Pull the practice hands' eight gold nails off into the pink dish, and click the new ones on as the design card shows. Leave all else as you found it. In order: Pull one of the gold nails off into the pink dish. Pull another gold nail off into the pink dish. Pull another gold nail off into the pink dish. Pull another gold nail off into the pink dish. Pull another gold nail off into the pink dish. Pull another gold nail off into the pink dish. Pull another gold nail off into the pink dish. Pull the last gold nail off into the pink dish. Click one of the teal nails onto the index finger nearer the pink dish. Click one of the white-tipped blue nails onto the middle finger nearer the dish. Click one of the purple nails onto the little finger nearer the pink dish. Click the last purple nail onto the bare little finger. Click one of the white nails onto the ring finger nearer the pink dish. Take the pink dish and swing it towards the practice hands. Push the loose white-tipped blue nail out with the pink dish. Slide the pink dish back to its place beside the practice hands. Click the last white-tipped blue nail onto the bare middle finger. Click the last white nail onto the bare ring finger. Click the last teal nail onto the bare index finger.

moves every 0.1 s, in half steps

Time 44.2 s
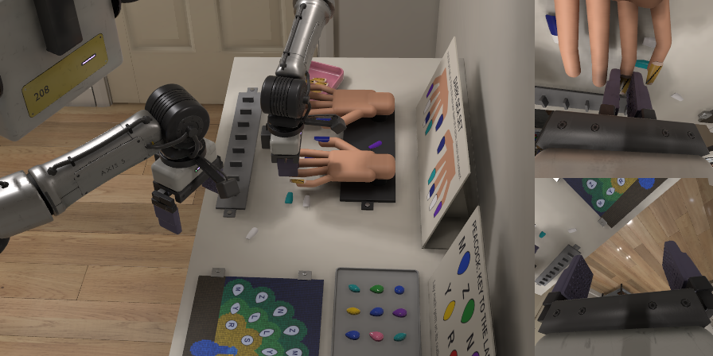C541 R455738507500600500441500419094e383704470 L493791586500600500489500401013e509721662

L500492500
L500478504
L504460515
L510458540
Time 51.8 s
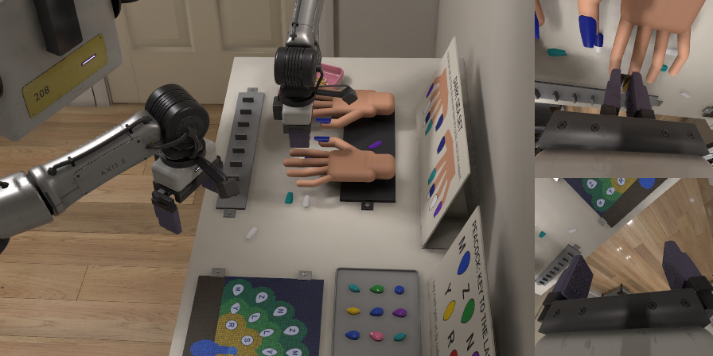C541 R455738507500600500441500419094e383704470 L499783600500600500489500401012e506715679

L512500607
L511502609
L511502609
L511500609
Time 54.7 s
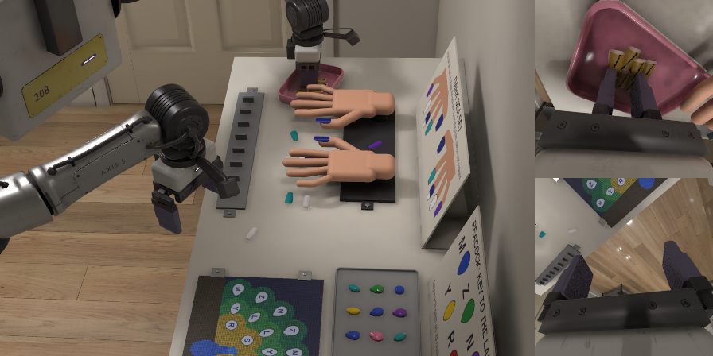C541 R455738507500600500441500419094e383704470 L506800673500600500489500401023e466714731

L499458497500502500500
L497432488500516500500
L495418473499534502500
L490434451499556502500
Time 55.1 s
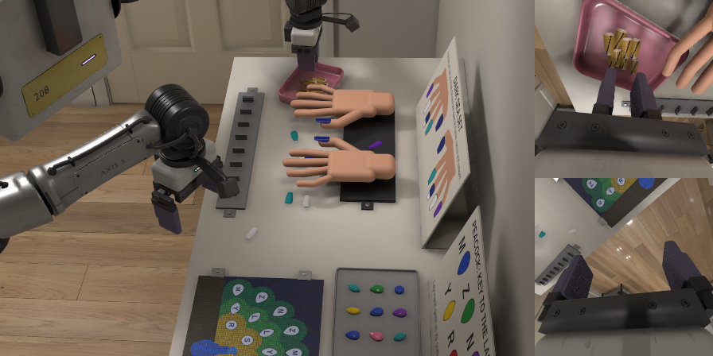C541 R455738507500600500441500419094e383704470 L506788670500600500478500402023e462713733

L486464431500570500500
L485488424500578500500
L485498429500578500500
L484500435500580500500
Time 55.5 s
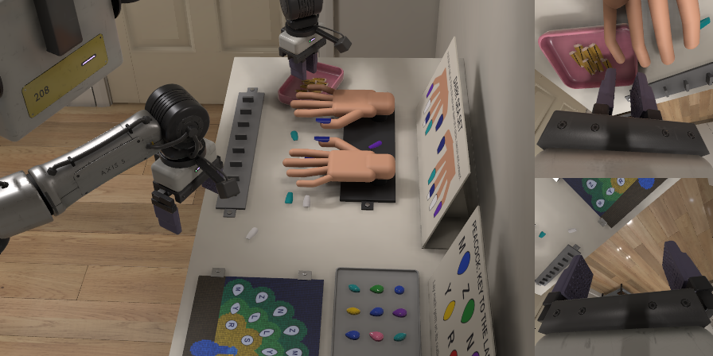C541 R455738507500600500441500419094e383704470 L503783654500600500426500432023e471714728

L483500432500578500500
L482500421500576500500
L481500409500570500500e573502435
L479504408500552500500
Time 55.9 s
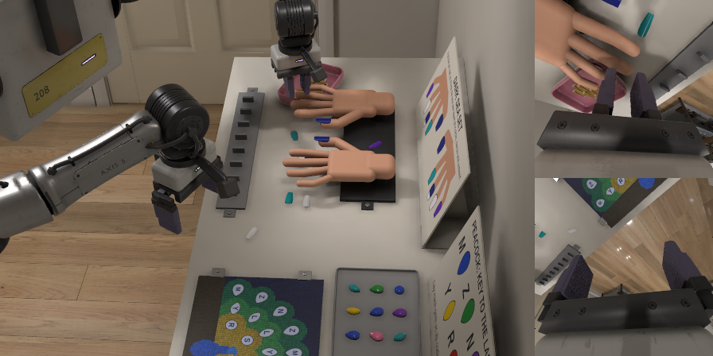C541 R455738507500600500441500419094e383704470 L499783637500600500402500478023e484715717

L483506417500530500500
L487514443499514502500
L492518470
L496514489
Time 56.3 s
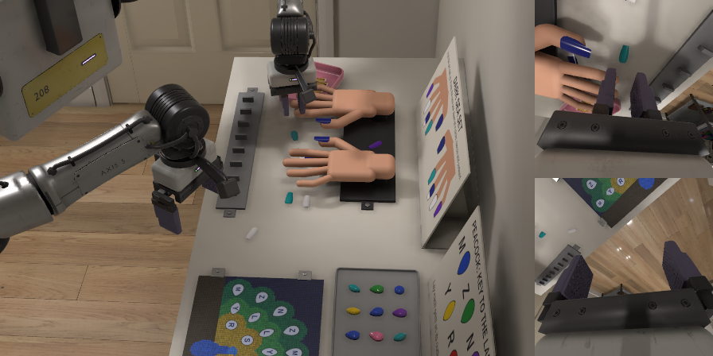C541 R455738507500600500441500419094e383704470 L496786627499600500401499488023e493716706

hold
hold
hold
L500516496500510500503
L501534489500522500500
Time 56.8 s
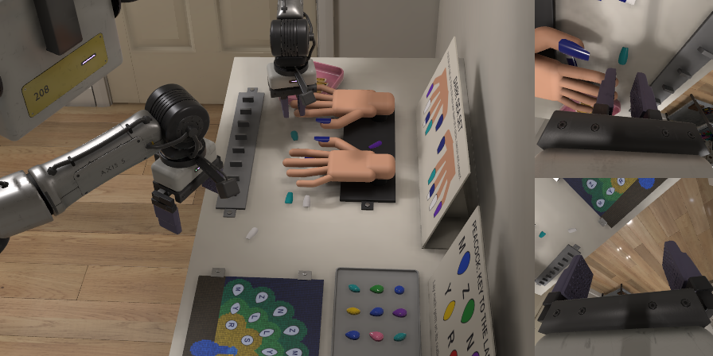C541 R455738507500600500441500419094e383704470 L496787627500600500400500490023e494716704

L501552489500526500500
L500562496501524498500
L497558501
L499548502500506500500
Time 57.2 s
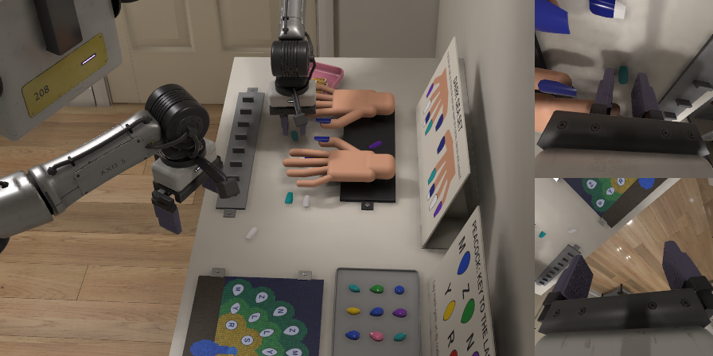C541 R455738507500600500441500419094e383704470 L496799625500600500400500506026e496720700

L500534500
L500524500500500500486
hold
L500504500
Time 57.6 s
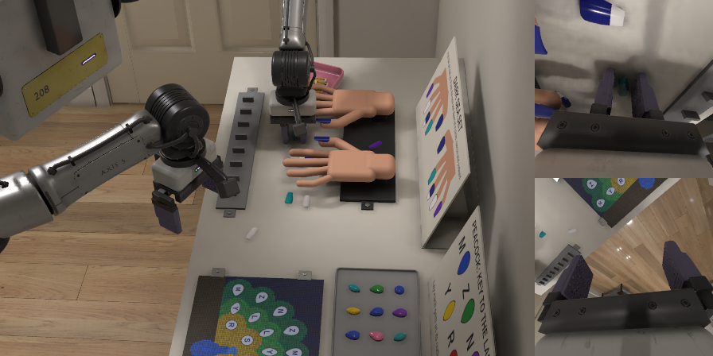C541 R455738507500600500441500419094e383704470 L496804625500600500400500507026e497722699

hold
hold
hold
L500502500500500500493
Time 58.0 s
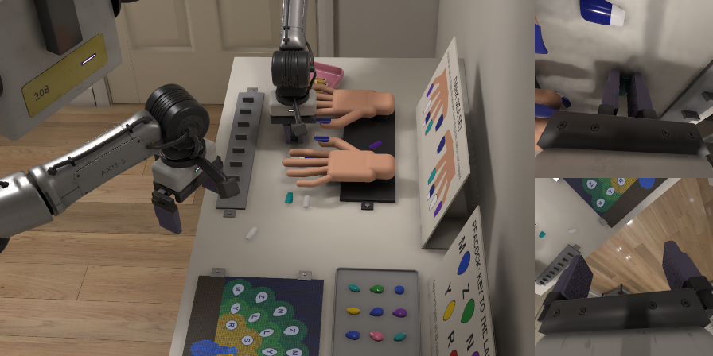C541 R455738507500600500441500419094e383704470 L496804625500600500400500506015e497722699

L500496500500500500493
L500486500500500500493e502486501
L500466500500504500500e499478506
L500450500500514500500e494480513
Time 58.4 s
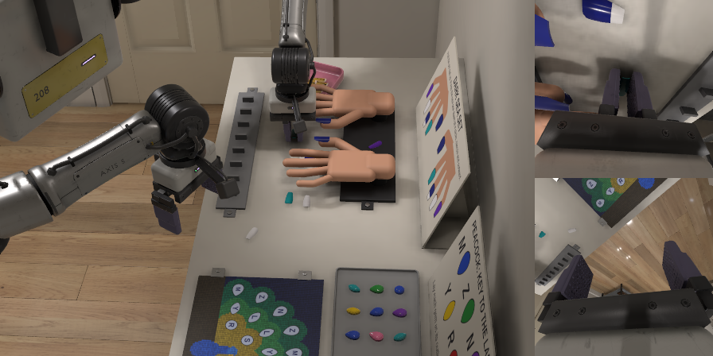C541 R455738507500600500441500419094e383704470 L496801625500600500400500508014e497720700

L500446500500538500500
L500452500500564500500
L500460500500576500500
L500468500500578500500
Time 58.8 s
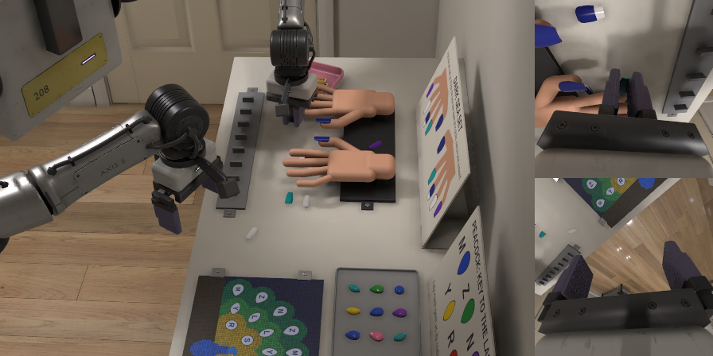C541 R455738507500600500441500419094e383704470 L496790625500600500411500545014e495717702

L499476502500578500500
L501478503500578500500
L500478504500576500500
L500478509500576500500e494488508
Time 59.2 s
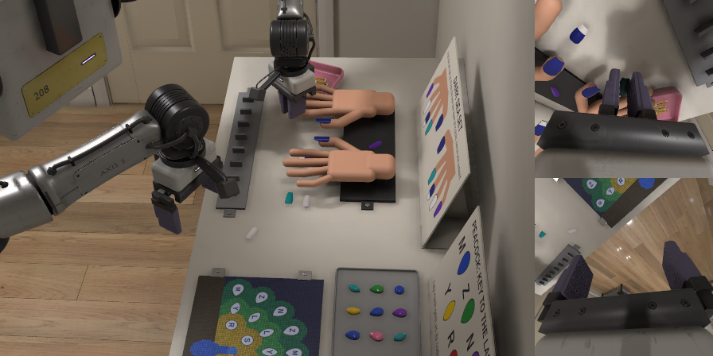C541 R455738507500600500441500419094e383704470 L496786626500600500448500585014e494715704

L499482517500578500500e489488515
L499490526500576500500e482494525
L498508532500564500500e480498528
L500526533501550498500e482502525
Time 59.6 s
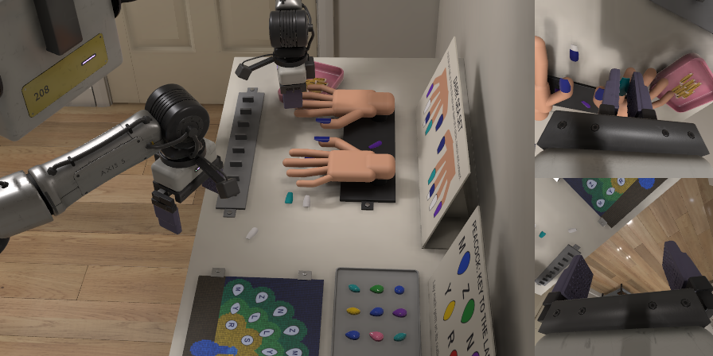C541 R455738507500600500441500419094e383704470 L496784631500600500498500600014e491714709

L499530522501528498500e490506511
L498528508500510500500e498506504
L499516502e501504498
Le500502500
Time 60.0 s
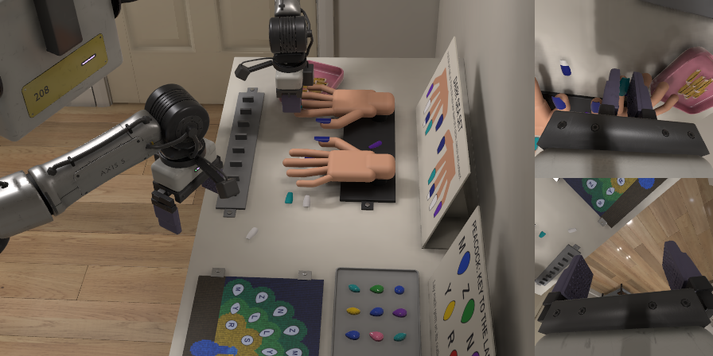C541 R455738507500600500441500419094e383704470 L496789633500600500510500599014e490715710

hold
L500500500
hold
L501504498500498500500
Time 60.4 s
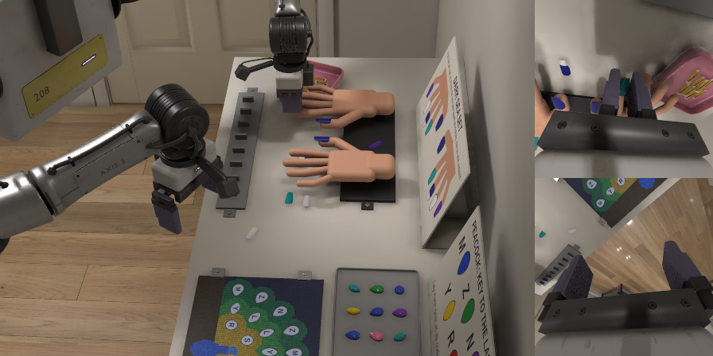C541 R455738507500600500441500419094e383704470 L496789634500600500510500599014e490715710

L503506499500494500500
L503508499
L501510498
L498512499
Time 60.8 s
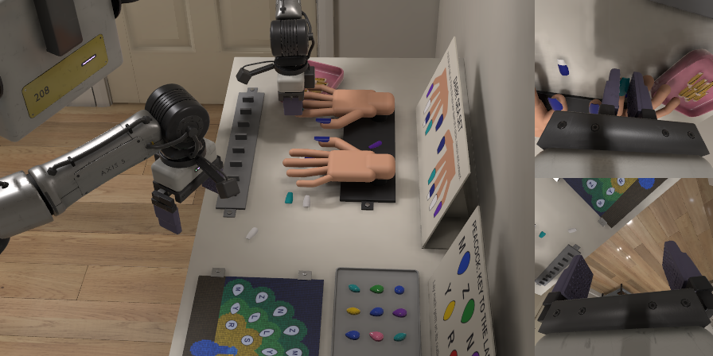C541 R455738507500600500441500419094e383704470 L496791633500600500508500600014e490715709

L497514501
L496516503
L496518503
L495518502
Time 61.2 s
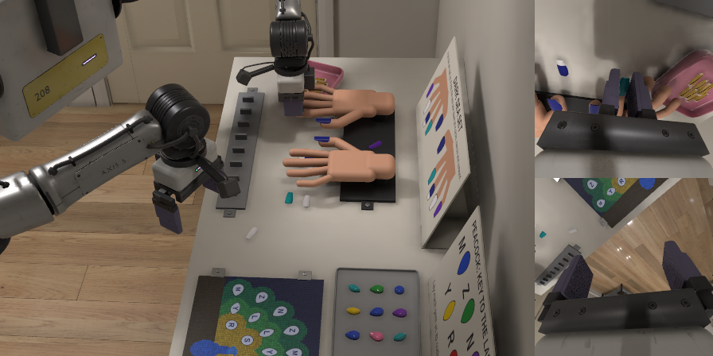C541 R455738507500600500441500419094e383704470 L497791633501600500508500600014e490715709

L495516502
L497508501
L497498501
hold
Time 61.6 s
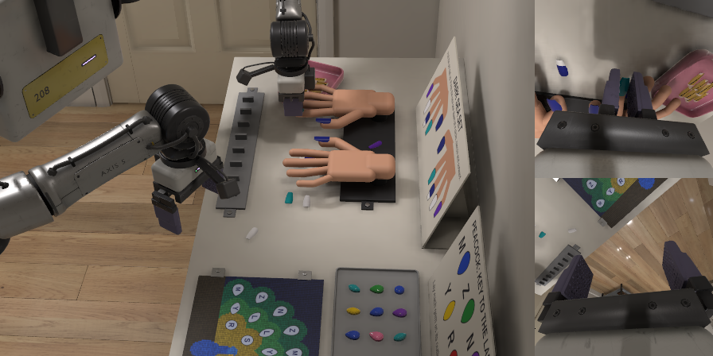C541 R455738507500600500441500419094e383704470 L497791633500600500508500600014e490715709

hold
hold
hold
L497496501500500500510
L497496501500500500509
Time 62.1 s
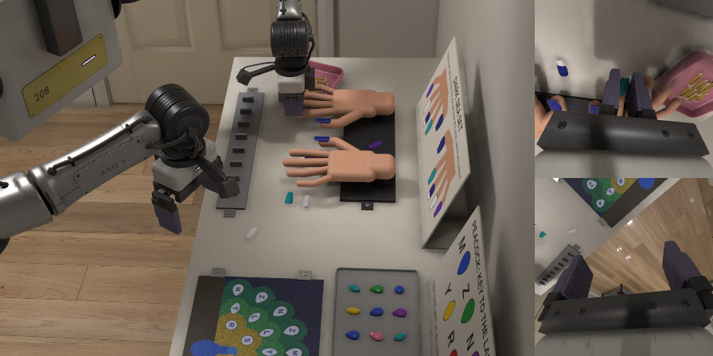C541 R455738507500600500441500419094e383704470 L496791633500600500508500600015e490715709

hold
hold
L502490496
L503468493
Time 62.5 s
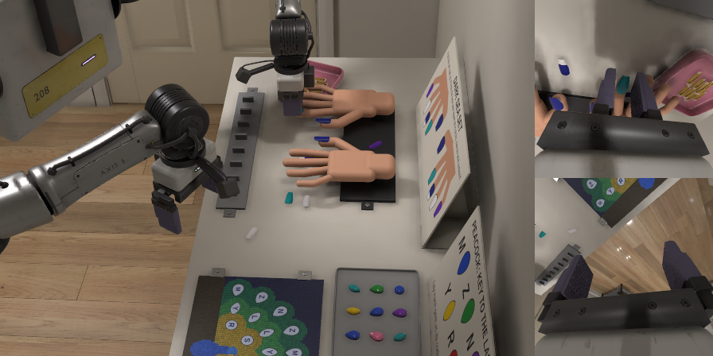C541 R455738507500600500441500419094e383704470 L496789633500600500508500600023e490715710

L508458468
L518466429500502500500
L525482399
L524494392500502500500
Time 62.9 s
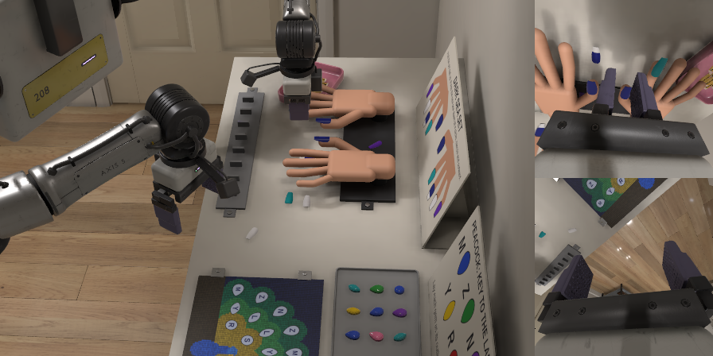C541 R455738507500600500441500419094e383704470 L500783618500600500509500600023e498713699

L517508415
L510518450500502500500
L506518478
L503510493
